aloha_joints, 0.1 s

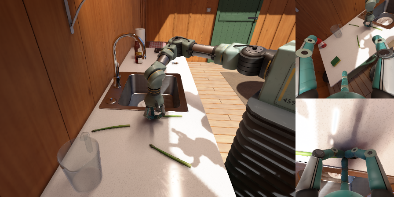R joints 74 89 -88 116 -125 94 -120, 330 -487 11, -1 -1 -100, 48 -87 0, 6, tips 0 -8 133, 7 4 132, -14 8 132. L joints 79 38 -35 134 -118 90 -81, 403 33 363, 36 -80 -47, -88 -46 11, 142, tips 0 82 147, 71 -41 147, -71 -41 147. Torso joints 405. Camera 790 3 540, -55 -65 -52, -76 65 0
[1.383, 0.672, -0.610, 2.344, -2.062, 1.575, -1.405, 1.00, 0.000, 0.082, 0.147, 0.071, -0.041, 0.147, -0.071, -0.041, 0.147, 1.292, 1.556, -1.529, 2.023, -2.178, 1.639, -2.088, 0.04, 0.000, -0.008, 0.133, 0.007, 0.004, 0.132, -0.014, 0.008, 0.132, 0.405]

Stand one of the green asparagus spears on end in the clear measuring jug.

[1.382, 0.673, -0.609, 2.345, -2.061, 1.574, -1.406, 1.00, 0.000, 0.082, 0.147, 0.071, -0.041, 0.147, -0.071, -0.041, 0.147, 1.325, 1.568, -1.489, 2.037, -2.181, 1.724, -2.129, 0.00, 0.000, -0.006, 0.130, 0.003, 0.002, 0.130, -0.010, 0.006, 0.130, 0.405]
